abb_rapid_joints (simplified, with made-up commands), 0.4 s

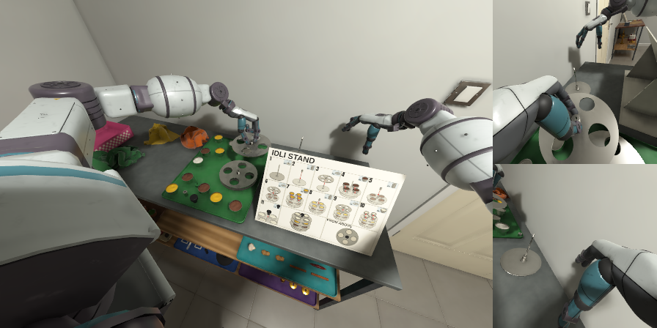R joints 96 11 -68 50 89 -50 -30, 960 104 194, 11 18 -98, 52 83 21, 119, tips 21 -14 152, 30 130 154, 6 130 154. L joints 97 80 -87 92 121 -50 -19, 662 478 168, -15 -35 -92, -92 40 -1, 6, tips 22 -39 153, 24 -75 155, 9 -56 79. Torso joints 504. Base. Head 42 43. Camera 161 56 628, 54 49 -69, 67 -74 0
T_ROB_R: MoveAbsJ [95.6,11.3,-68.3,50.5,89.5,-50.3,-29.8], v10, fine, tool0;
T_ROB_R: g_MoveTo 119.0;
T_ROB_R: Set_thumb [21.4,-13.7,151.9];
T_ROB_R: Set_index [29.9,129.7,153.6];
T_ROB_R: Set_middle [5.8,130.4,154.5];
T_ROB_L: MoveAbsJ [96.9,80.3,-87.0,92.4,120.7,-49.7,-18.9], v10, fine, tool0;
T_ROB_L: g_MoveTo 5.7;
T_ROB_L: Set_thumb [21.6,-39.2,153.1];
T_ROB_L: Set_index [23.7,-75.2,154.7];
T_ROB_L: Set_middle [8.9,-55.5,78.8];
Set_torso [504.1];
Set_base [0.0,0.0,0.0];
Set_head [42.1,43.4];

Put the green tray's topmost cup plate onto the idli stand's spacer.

T_ROB_R: MoveAbsJ [95.6,11.3,-68.3,50.4,89.5,-50.3,-29.9], v10, fine, tool0;
T_ROB_R: Set_thumb [21.2,-13.5,151.9];
T_ROB_R: Set_index [30.0,129.5,153.6];
T_ROB_R: Set_middle [5.7,130.2,154.5];
T_ROB_L: MoveAbsJ [99.4,69.8,-85.7,86.8,114.3,-49.8,-8.8], v300, fine, tool0;
T_ROB_L: g_MoveTo 0.0;
T_ROB_L: Set_thumb [24.4,-60.0,146.6];
T_ROB_L: Set_index [26.9,-55.0,147.4];
T_ROB_L: Set_middle [8.9,-55.3,79.0];
